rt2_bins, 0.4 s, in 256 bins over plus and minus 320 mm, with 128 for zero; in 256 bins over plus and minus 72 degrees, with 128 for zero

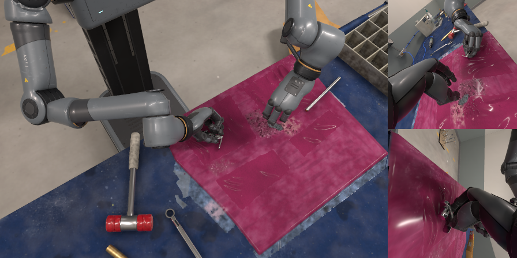R 564 26 21, 50 43 -75, -66 75 -1, 7, tips 17 33 124, 24 56 125, 6 56 125, -13 40 67. L 618 181 83, -1 0 -100, -34 94 0, 25, tips 17 -26 124, 25 -68 125, 6 -68 124, -13 -40 67. Camera 873 -242 862, -38 24 -89, 54 84 0

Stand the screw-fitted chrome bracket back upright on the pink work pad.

0 128 128 129 128 128 128 255 130 142 121 127 121 124 128 121 124 128 128 126 128 128 128 128 128 128 188 128 128 128 128 128 128 128 128 128 128 128 128
